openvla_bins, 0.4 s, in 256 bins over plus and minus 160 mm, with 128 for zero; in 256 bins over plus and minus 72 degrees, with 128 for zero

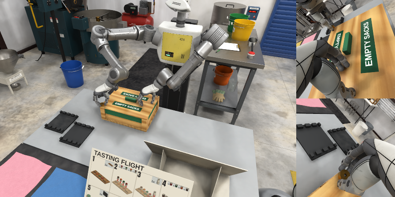R -295 34 1259, -2 80 59, -100 3 -8, 18, tips 16 32 134, 27 65 135, 6 68 136, -11 46 60. L -9 23 1286, -3 80 60, 99 -4 11, 49, tips 13 -18 134, 25 -83 135, 7 -83 135, -11 -84 131. Base. Camera 918, 2 -80 -60

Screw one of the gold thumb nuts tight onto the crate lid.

127 128 128 127 161 153 1 128 128 128 128 129 128 127 127 127 128 128 128 128 128 128 128 128 128 123 128 128 128 128 128 128 128 128 128 128 128 128 128 128 128
